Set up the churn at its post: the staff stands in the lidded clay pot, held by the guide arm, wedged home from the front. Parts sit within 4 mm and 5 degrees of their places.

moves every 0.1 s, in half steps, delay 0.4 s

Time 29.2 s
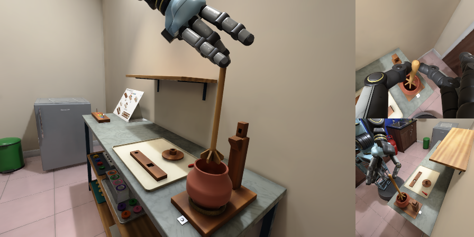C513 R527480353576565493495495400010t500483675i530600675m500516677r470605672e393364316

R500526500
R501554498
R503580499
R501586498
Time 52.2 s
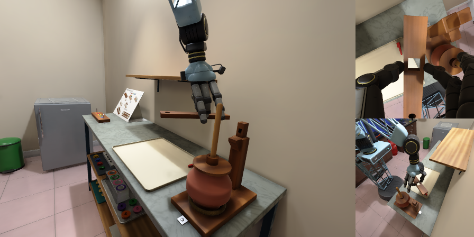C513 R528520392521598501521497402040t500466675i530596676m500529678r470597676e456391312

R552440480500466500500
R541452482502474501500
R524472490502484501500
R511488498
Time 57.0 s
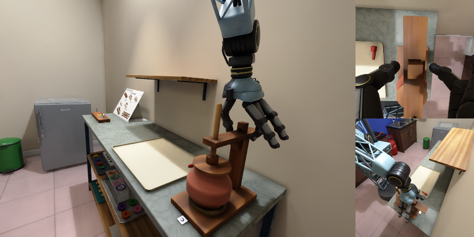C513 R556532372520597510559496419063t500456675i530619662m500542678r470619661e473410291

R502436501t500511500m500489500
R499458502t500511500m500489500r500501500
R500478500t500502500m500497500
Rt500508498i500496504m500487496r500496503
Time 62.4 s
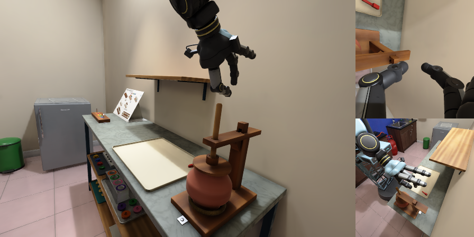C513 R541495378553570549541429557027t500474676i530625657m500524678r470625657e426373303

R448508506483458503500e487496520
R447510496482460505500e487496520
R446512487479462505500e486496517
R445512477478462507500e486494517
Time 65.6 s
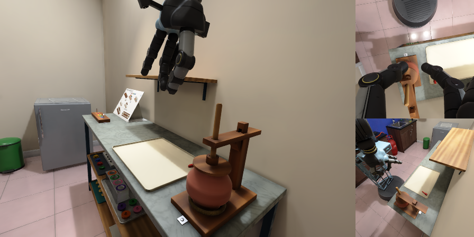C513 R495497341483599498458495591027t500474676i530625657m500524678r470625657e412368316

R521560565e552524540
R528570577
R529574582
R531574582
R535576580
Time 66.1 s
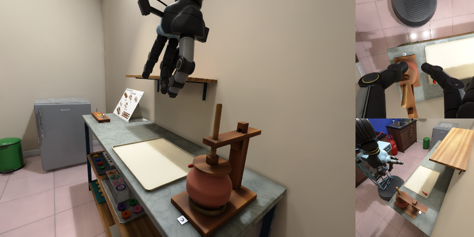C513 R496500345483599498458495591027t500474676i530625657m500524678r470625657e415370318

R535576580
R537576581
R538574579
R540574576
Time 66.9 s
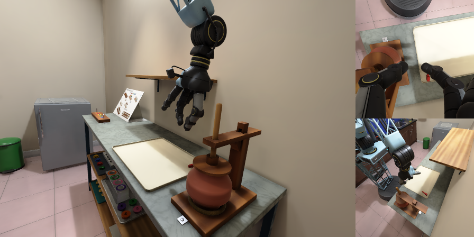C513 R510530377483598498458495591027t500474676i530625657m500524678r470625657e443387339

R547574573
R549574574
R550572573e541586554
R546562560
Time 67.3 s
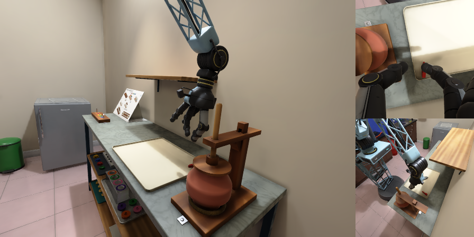C513 R518545392483598498458495591027t500474676i530625657m500524678r470625657e455401350

R536550546
R522528525
R510510510
hold
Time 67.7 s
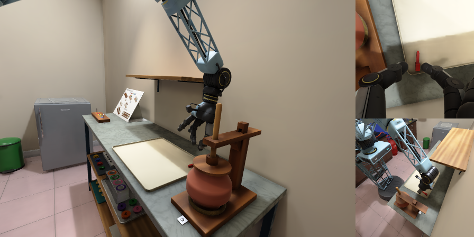C513 R529562408483598498458495591027t500474676i530625657m500524678r470625657e466423363

hold
hold
R500520500
R500540500
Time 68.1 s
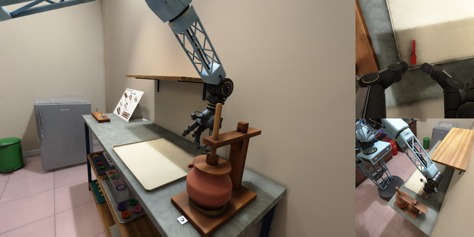C513 R533567413483599498458495591027t500474676i530625657m500524678r470625657e468428365

R499552502
R501544503
R500532500
R500528500
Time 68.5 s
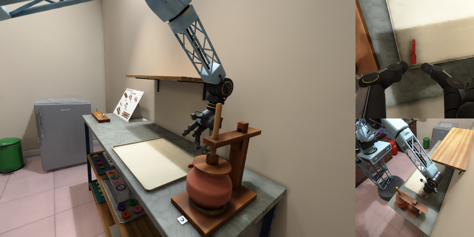C513 R533568413484599498458495591027t500474676i530625657m500524678r470625657e468428365

R501524498
R500520500t500501500m500498500
R498514499t500504500m500495500
R500508500m500495500
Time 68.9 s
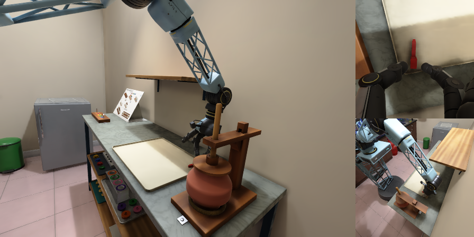C513 R533577414483599498458495591027t500474676i530625657m500524678r470625657e471434367

R500504500t500504500m500495500
Rt500504500m500495500
Rt500504500m500495500
Rt500504500m500495500
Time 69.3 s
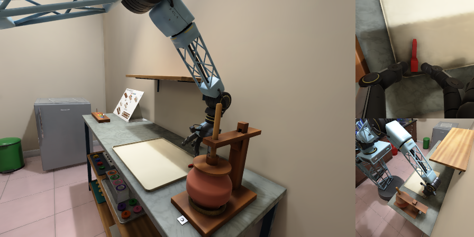C513 R533581414483599498458495591025t500475676i530625657m500523678r470625657e472436367

Rt500499500m500499499
Rt500506497i500497503m500489495r500497503
Rt500512495i500493506m500480491r500493506
Rt500517493i500493506m500475488r500493506
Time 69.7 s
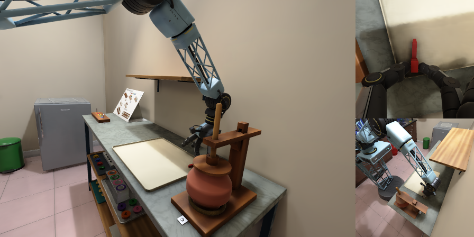C513 R533582414483599498458495591014t500479676i530625657m500517678r470625657e472437367

Ri500492506m500476489r500492506
Ri500492506r500492506
Ri500492506r500492506
Ri500492505r500492505
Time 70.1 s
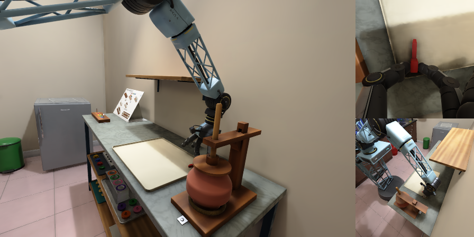C513 R533582414483599498458495591011t500480675i530622659m500515677r470622659e472437367

Ri500492505r500492505
Ri500492505r500492505
Ri500492505r500492505
R498494499
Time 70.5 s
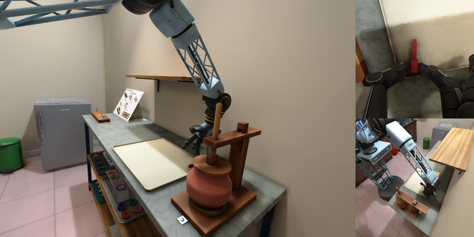C513 R533582414483599498458495591010t500481675i530612667m500514677r470612667e472437367

R498482499
R500466500
R500452500
R500442500
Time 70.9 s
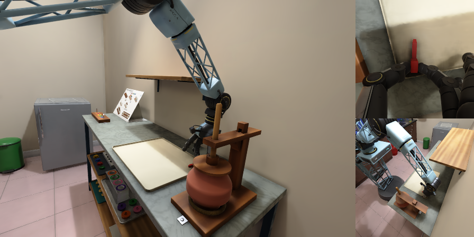C513 R533582414483599498458495591010t500481675i530603673m500514677r470603673e472437367

R500438500
R500452500
R500476500
hold
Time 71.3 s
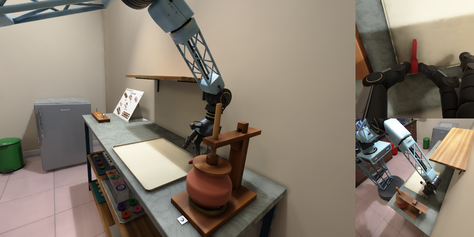C513 R533576414484599498458495591010t500481675i530600675m500514677r470600675e471433366

hold
hold
R501492496500510500500
R500482493500520500500
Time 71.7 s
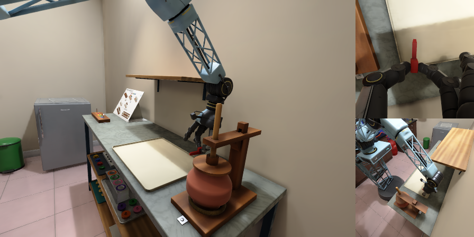C513 R533567414484599498458495591010t500481675i530600675m500514677r470600675e468427364

R499474487500532500500
R496472488500536500500
R497470486500538500500
R499468487500538500500e481470496
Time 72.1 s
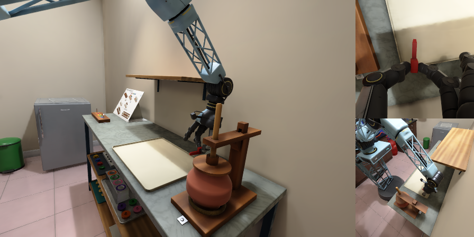C513 R533566413484599499462495592010t500481675i530600675m500514677r470600675e468426364

R497468486500540500500
R495468487499540502500
R496466485499540502500
R497464483500538500500
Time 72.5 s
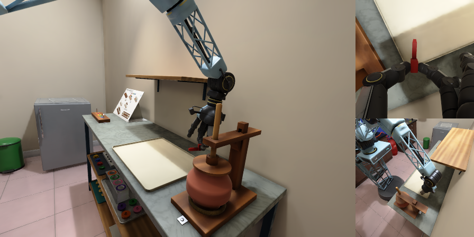C513 R533561411484599503483495598010t500481675i530600675m500514677r470600675e466421362

R496464485500538500500
R494464484500538500500
R494462484499538502500
R495462482499538502500
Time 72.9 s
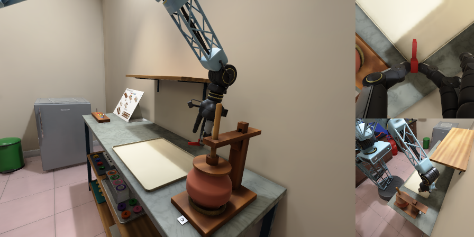C513 R532553408485599507514495599010t500481675i530600675m500514677r470600675e460413360

R494460484500540500500
R494460481500540500500
R494460481500538500500
R495460479499538502500
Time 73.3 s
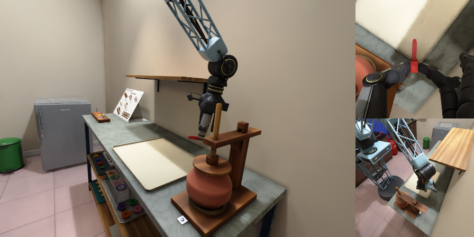C513 R531546405488599511540495592010t500481675i530600675m500514677r470600675e455407358

R495460482499538502500
R495458479499540502500
R495458479500540500500
R493460478500538500500e461472497
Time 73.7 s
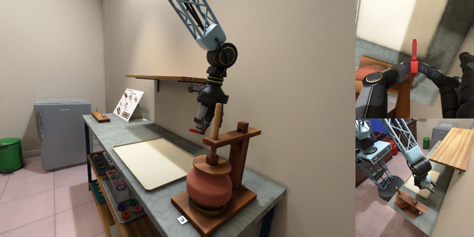C513 R530538401491599514563494577010t500481675i530600675m500514677r470600675e449400356

R495460479498538499500
R494462477497538501500
R497460476499538502500
R496464473500538500500
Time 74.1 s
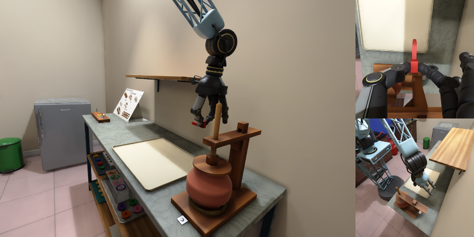C513 R529531398494599516580495559010t500481675i530600675m500514677r470600675e444395355

R497464476500540500500
R497466476500540500500
R498466474499538502500
R500470471499538502500
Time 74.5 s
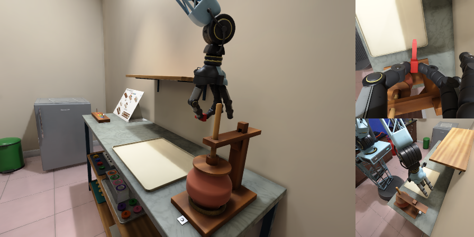C513 R528522392499599517594495533010t500481675i530600675m500514677r470600675e435389353

R500472471500538500500
R503476471498540499500
R504480469498540499500
R507482468500538500500
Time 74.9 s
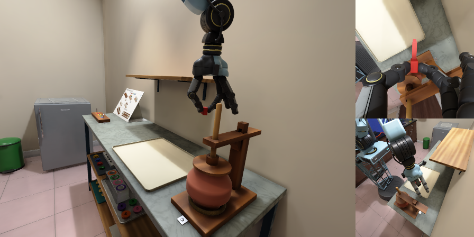C513 R528515387504599516600495506010t500481675i530600675m500514677r470600675e429385352

R508488467500538500500
R512494465499538502500
R514502466499538502500
R519508462500540500500
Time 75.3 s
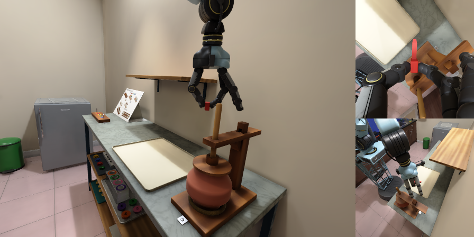C513 R528511382508599514598495481010t500481675i530600675m500514677r470600675e426383351

R521518459498540499500
R526526458498540499500
R532542456500538500500
R537552453500538500500
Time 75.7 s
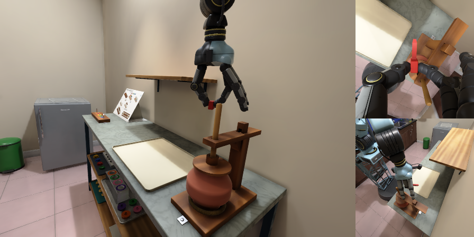C513 R531510374511599512588496453010t500481675i530600675m500514677r470600675e424382352

R535552456500532500500e537534528
R529542469498524499500
R516524484498514499500t500516493m500477490r500499500
hold
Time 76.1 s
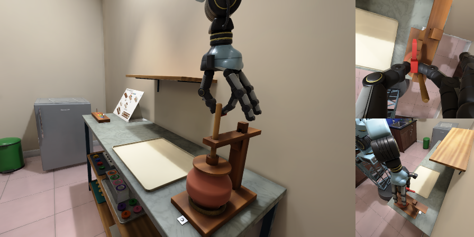C513 R536516365514599508572496430010t500481675i530600675m500514677r470600675e430387356

hold
R499500502r500497501
hold
hold
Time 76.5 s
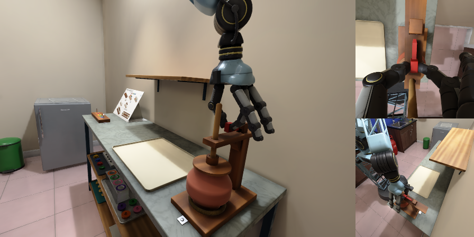C513 R541523360515599505561495421010t500481675i530600675m500514677r470599675e434391360

R499508502503502499500
R498518506506502499500
R503518509
R509510511503502499500
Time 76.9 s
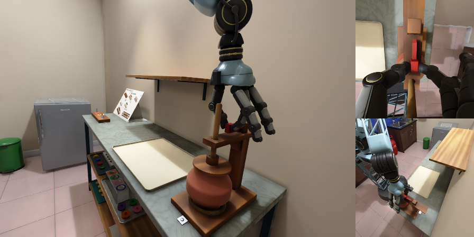C513 R541524360515599505560495420010t500481675i530600675m500514677r470597676e434391360

R514502512
R515500510
R518502512
R520502516
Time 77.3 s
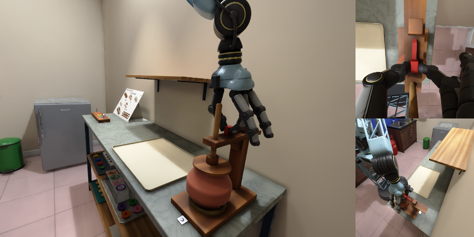C513 R542526361516598507559497420010t500481675i530600675m500514677r470596676e436392360

R524502521
R527502521
R524500519
R517502514
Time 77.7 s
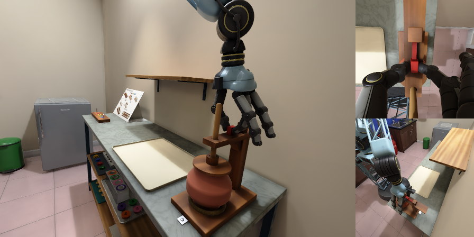C513 R544526363516598508559497419010t500481675i530600675m500514677r470596676e437394361

R514502512
R512502508t500512496m500482493r500499500
R508502506501500498500t500504499m500494498
R503502502502500497500t500499500m500500501r500501500
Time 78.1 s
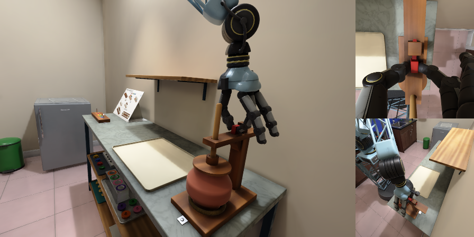C513 R550526367516598508559497419010t500481675i530600675m500515677r470596676e440398363

Rm500501500r500501500
Rt500499500
Rt500499500m500500499
Rt500497499m500502499
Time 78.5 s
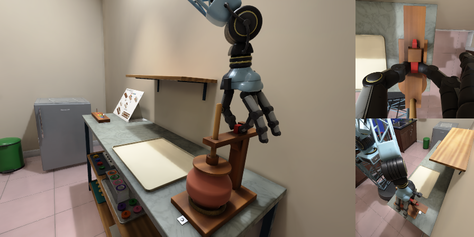C513 R551526368516598508559497419011t500481675i530600675m500515678r470595676e441398364

Rt500492500i500508495m500509500r500509495
Rt500491500i500514491m500510500r500517490
Rt500494501i500515490m500507501r500519489
Rt500498501i500515489r500518488
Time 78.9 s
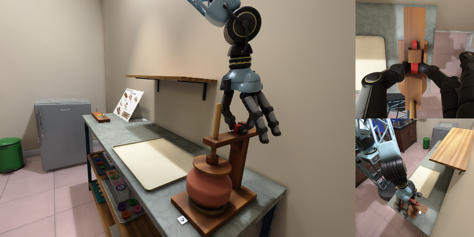C513 R552527369517598509559497419015t500479675i530600675m500517678r470596676e441398363

R500486500t500501501i500512491r500512491
R500460500i500509493r500508493
R496434499502500497500t500496500i500505496m500504500
R490416493506500492500t500492500m500507500
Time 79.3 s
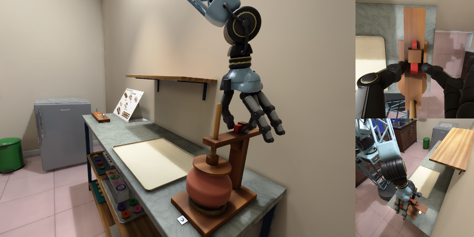C513 R552527369517598509559497419031t500472675i530611667m500525678r470611668e441398363

R480410487511498488500t500489500m500510500
R471406478514498483500t500488500m500511500
R463408472516500480500
R459410467516500477500
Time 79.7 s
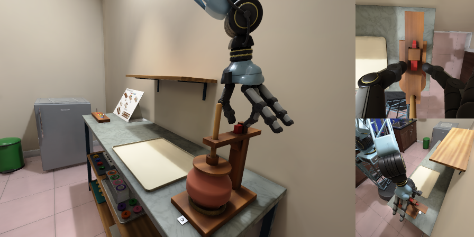C513 R552520369518598509559497419032t500472676i530624658m500527678r470623658e438395362

R461420469513500480500
R469436474513498485500
R480460487508500491500
R492482494
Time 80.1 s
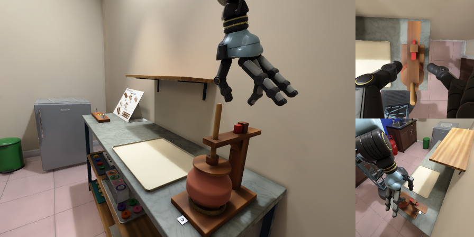C513 R547501365529594518559497419056t500460676i530624657m500538679r470624657e424381349

R497496501500500500500
hold
hold
hold
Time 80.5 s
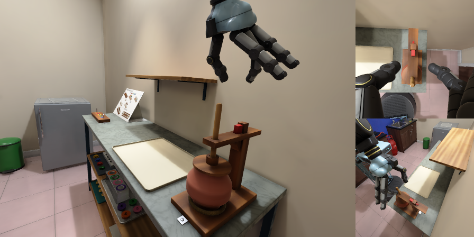C513 R540488360540588526559497419059t500457676i530624657m500540679r470624657e411372335

hold
hold
hold
hold
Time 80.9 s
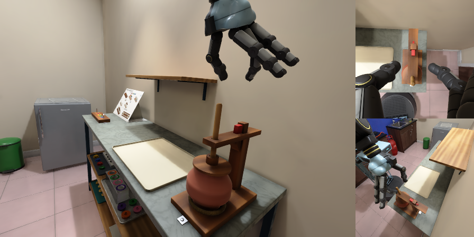C513 R540487360540588526559497419059t500457676i530624657m500540679r470624657e411371334

hold
hold
hold
hold
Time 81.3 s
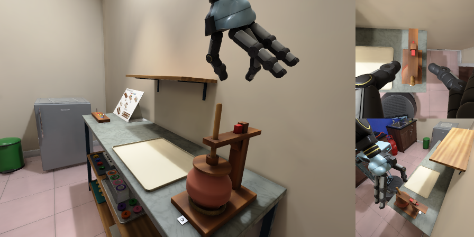C513 R540487360540588526559497419059t500457676i530624657m500540679r470624657e411371334

hold
hold
hold
hold
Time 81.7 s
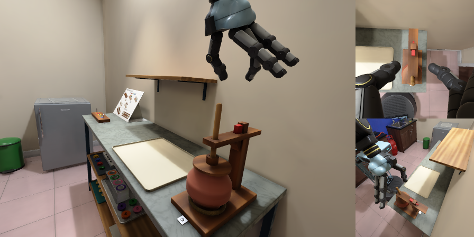C513 R540487360540588526559497419059t500457676i530624657m500540679r470624657e411371334

done
